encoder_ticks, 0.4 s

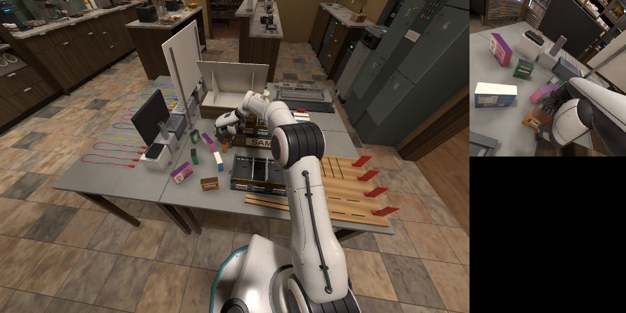R joints -34 48 65 23 66 -102, 590 511 59, 0 0 -100, -14 99 0, 22, tips 22 43 176, 34 87 178, 9 86 178, -14 57 86, -30 57 78. Torso joints 447. Base. Camera 12 190 712, 58 26 -77, 41 -91 0
1663,2599,2784,2307,2798,887,22,22,43,176,34,87,178,9,86,178,-14,57,86,-30,57,78,447,0,0,2048

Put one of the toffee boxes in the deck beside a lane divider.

1663,2574,2766,2277,2837,906,8,24,63,171,32,77,175,8,75,173,-14,58,81,-30,58,73,447,0,0,2048
